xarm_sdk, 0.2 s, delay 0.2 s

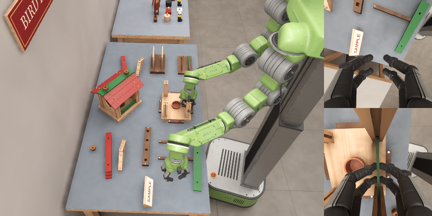R 422 23 54, 4 -13 -99, -97 -26 0, 0, tips 18 -7 146, 18 8 146, -18 8 146, -18 -7 146. L 365 544 200, 0 0 -100, -86 -52 0, 23, tips 19 19 146, 18 -19 146, -18 -19 146, -18 19 146. Base. Camera 290 1022 1254, 17 -60 -78, -96 -29 1
right.set_servo_cartesian([421.9, 22.8, 53.9, 180.0, -8.0, -74.8])
right.set_gripper_position(0)
right.move_thumb(18.4, -7.3, 145.9)
right.move_index(18.4, 8.5, 145.7)
right.move_middle(-18.4, 8.5, 145.8)
right.move_ring(-18.4, -7.4, 145.7)
left.set_servo_cartesian([364.8, 543.9, 200.2, -179.9, 0.1, -58.8])
left.set_gripper_position(152)
left.move_thumb(18.8, 19.4, 146.3)
left.move_index(18.4, -19.2, 146.5)
left.move_middle(-18.4, -18.9, 146.5)
left.move_ring(-18.4, 19.2, 146.5)
base.move(0.0, 0.0, 0.0)

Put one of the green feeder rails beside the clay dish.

right.set_servo_cartesian([421.3, 22.5, 44.0, 180.2, -7.9, -74.8])
right.move_thumb(18.4, 11.8, 135.4)
right.move_index(18.4, -18.4, 130.1)
right.move_middle(-18.4, -18.5, 130.8)
right.move_ring(-18.4, 19.7, 129.5)
left.set_servo_cartesian([364.9, 544.0, 200.1, -179.9, 0.1, -58.8])
left.set_gripper_position(151)
left.move_thumb(18.9, 19.3, 146.2)
left.move_index(18.4, -19.5, 146.8)
left.move_middle(-18.4, -19.0, 146.0)
left.move_ring(-18.4, 19.5, 146.8)
base.move(-0.1, -0.1, 0.0)
